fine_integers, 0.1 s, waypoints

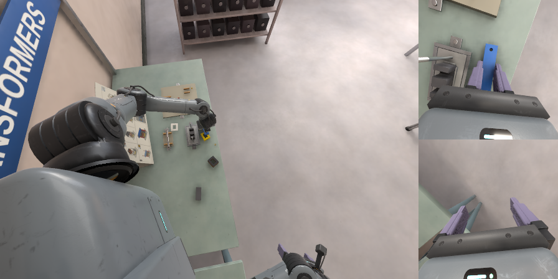R 398 -280 142, 18 15 -97, 68 -73 1, 94. L 366 453 25, 6 34 -94, 98 -21 -2, 26. Base. Head 62 69. Camera 186 49 923, 17 32 -93, 88 -47 0
39798,-27980,14231,-28386,-11223,-3363,9400,36565,45335,2515,-22498,-18044,-3866,2615,0,0,0,10844,11995

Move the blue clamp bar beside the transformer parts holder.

39784,-27948,14277,-28386,-11223,-3364,9400,36566,45336,3215,-22415,-18126,-3851,2013,12,38,-7,10819,11993
